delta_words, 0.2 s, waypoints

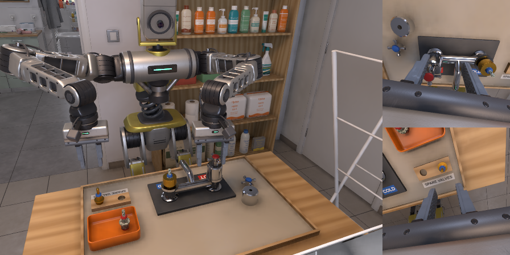R -276 442 654, 0 100 0, -97 0 -26, 36. L 68 439 673, 0 100 0, -98 0 -17, 61. Base. Camera 1437, 1 44 90, 100 -2 0

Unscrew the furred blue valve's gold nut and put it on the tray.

R right 0 L left 53 cw 3 B500500500
